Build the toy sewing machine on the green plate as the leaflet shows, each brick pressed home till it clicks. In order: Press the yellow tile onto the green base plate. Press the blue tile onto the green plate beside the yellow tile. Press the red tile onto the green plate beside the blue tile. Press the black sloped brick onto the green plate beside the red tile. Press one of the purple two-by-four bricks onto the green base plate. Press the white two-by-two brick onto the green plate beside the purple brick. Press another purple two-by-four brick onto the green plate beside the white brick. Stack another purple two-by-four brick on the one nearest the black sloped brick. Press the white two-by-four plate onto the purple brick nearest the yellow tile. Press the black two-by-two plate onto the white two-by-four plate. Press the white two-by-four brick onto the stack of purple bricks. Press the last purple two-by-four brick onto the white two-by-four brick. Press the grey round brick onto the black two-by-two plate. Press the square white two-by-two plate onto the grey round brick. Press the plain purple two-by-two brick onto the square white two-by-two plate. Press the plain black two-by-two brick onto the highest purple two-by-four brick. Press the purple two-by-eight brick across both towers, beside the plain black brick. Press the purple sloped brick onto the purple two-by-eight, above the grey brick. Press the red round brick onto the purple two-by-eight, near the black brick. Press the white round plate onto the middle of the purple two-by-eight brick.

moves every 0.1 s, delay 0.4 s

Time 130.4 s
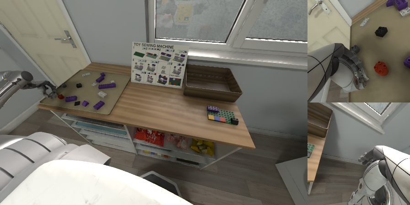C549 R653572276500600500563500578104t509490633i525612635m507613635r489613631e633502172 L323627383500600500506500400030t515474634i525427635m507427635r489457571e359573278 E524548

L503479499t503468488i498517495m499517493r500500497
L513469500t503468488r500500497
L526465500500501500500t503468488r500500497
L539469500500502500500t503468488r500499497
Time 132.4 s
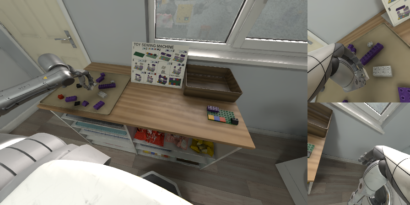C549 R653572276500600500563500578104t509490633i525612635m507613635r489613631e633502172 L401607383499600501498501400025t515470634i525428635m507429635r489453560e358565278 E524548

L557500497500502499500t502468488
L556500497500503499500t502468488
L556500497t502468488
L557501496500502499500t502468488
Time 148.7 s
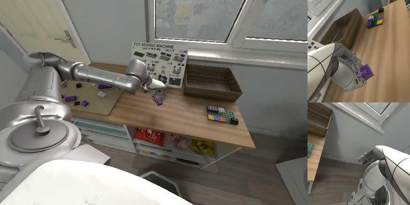C549 R653572276500600500563500578104t509490633i525612635m507613635r489613631e632502171 L514612356499600499409499458025t515470634i525428635m506428635r489453560e402554343 E524548

L556499496501484500500t501467487
L556499496501484500500t501467487
L556500495501485500500t501467487
L556501494501485500500t501467487e569505495
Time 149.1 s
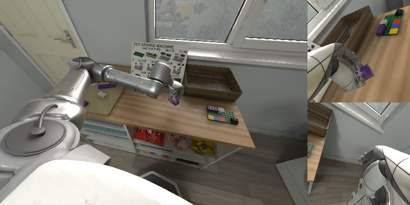C549 R653572276500600500563500578104t509490633i525612635m507613635r489613631e632502171 L537611355499600499421499439025t515470634i525428635m506428635r489453560e429563354 E524548

L556501494501484499500t501467487e569502490
L555502494502484499500t501467487e568501485
L555503493502485500500t501467487
L555505491501485500500t501467487
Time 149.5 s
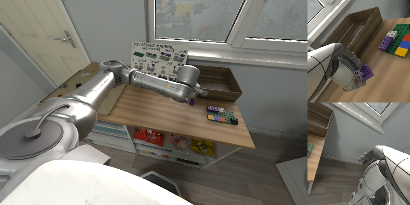C549 R652572276500600500563500578104t509490633i525612635m507613635r489613631e631502171 L561611354499600499437498423025t515470634i525428635m506428635r489453560e458568356 E524548

L555505490501485500500t501467487
L554506490501486500500t501467487e563497464
L552506490501489499500t501467487e558496461
L546508491501494499500t501467487e549497462
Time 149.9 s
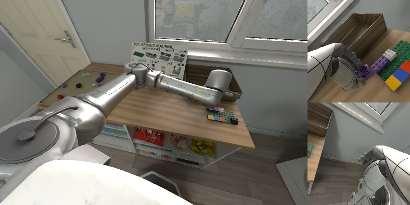C549 R652572276500600500563500578104t509490633i525612635m507613635r489613631e631502171 L584612352499600499456499410025t515470634i525428635m506428635r489453560e486568351 E524548

L540510492t500467487e540494465
L530512495t500467487e531490472
L521513496t500467487e523490478
L511512498t500467487e513494486
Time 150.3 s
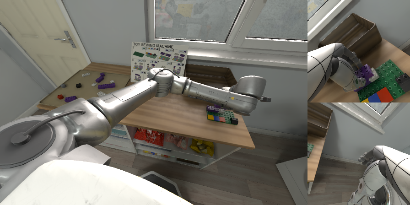C549 R652572276500600500563500578104t509490633i525612635m507613635r489613631e631502171 L607615348499600499474499404025t515470634i525428635m506428635r489453560e511567337 E524548

L504509499t500467487e508497492
L500505500t500467487
Lt500467487
L499499499t500467487
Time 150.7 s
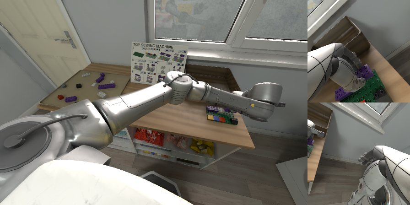C549 R652572276500600500563500578104t509490633i525612635m507613635r489613631e631502171 L621620346499600499475499403025t515470634i525428635m506428635r489453560e524564325 E524548

Lt500467487
Lt500467487
Lt500467487
Lt500467487
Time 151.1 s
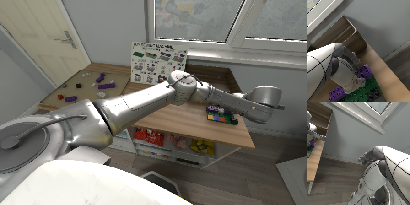C549 R652572276500600500563500578104t509490633i525612635m507613635r489613631e631502171 L622623345499600500475499403025t515470634i525428635m506428635r489453560e526563324 E524548

Lt500467487
L497499500t499467487
Lt499467487
Lt499467487
Lt499467487
Lt499467487
Lt499467487
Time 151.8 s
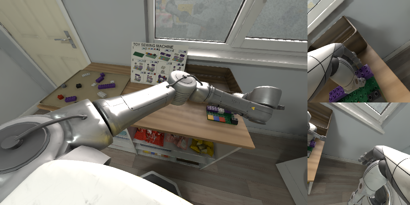C549 R652572276500600500563500578104t509490633i525612635m507613635r489613631e631502171 L622623346499600500475500403025t515470634i525428635m506428635r489453560e526563324 E524548

L497499499t499467487
L494501500t499467487e499498502
L494502500t499467487e497494503
L496503500t499467487e500496500
L498503499t499467487e503497497
L499505499t499467487e503497496
L498506499t498467487e503497497
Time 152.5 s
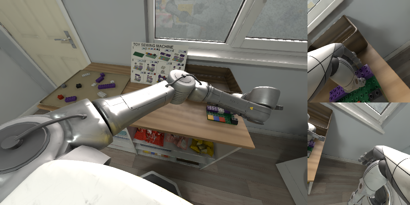C549 R652572276500600500563500578104t509490633i525612635m507613635r489613631e631502171 L621624346499600500475500403025t515470634i525428635m506428635r489453560e525563325 E524548

L498507500t498467487e504499496
L498510500t498467487e502501496
L498514500t498467487e504502495
L498515499t498467487m500515494e504502495
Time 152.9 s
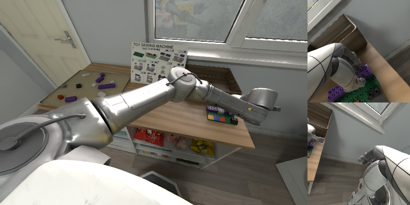C549 R652572276500600500563500578104t509490633i525612635m507613635r489613631e631502171 L621625346500600500475500403025t515470634i525428635m506428635r489453560e525560325 E524548

L498518499t504466486e504504494
L498519499t504466487e502507495
Lt504466487e501509496
Lt504466487
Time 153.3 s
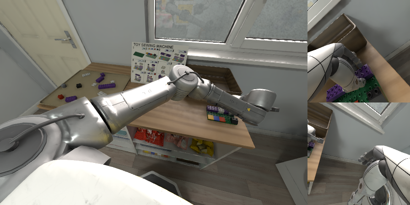C548 R652571276500600500563500578104t509490633i525612635m507613635r489613631e632502172 L622627346500600500475500403025t515470634i525429635m506429634r489453560e526558326 E524548

Lt504466487
Lt504465487
L498513499t504465487
L498504499t504465487
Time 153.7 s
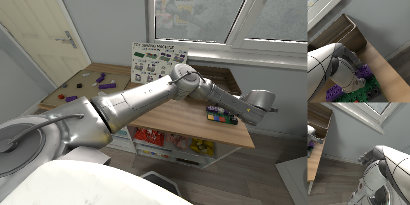C548 R653572277500600500563500578104t509490633i525612635m507613635r489613631e633502173 L622627347501600501475501403025t515471633i525429634m507429634r489453560e527557326 E524548

L498499499t502482495i499508498m499507498
L498499499t500500499i500501500m500501500
L498499498t500501500i500499500m500500499
L497498498
L498493498t500499500i500499500m500499500
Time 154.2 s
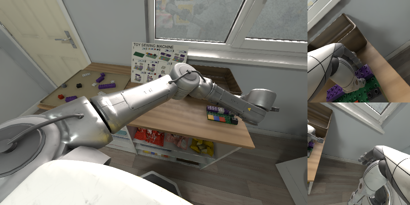C549 R653572277500600500563500578104t509490633i525612635m507613635r489613631e632502172 L621626346500600500475500403025t515471633i525429635m507429634r489453560e527556325 E524548

L498485499t500499500i500499500m500499500
L491478500t499504500i500495500m500495500
L477475502500499500500t499505500i500494500m500493500r500502505e482481520
L462479504500498500500m500495501r500503507e473480529
